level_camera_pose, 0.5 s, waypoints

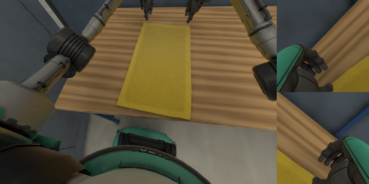R 248 292 566, 1 99 17, 7 -17 98, 32, tips 15 23 125, 21 70 125, 4 70 125, -12 70 121, -28 72 109. L 38 295 613, 5 99 16, -36 16 -92, 29, tips 16 -26 124, 21 -69 125, 4 -71 125, -12 -71 121, -28 -72 109. Base. Head 12 50. Camera 347, -5 91 41, 100 6 0
R562573391501599517507483598032t500500500i500500500m500500500r500500500l500500500 L510574403505599516464516408029t500500500i500500500m500500500r500500500l500500500 B500500500 E500500

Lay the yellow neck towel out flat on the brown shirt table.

R562579392500600503507497600030t500501500i500499500m500499500 L508580404500600502465502406022t499502501i500500501m500502501r500501500
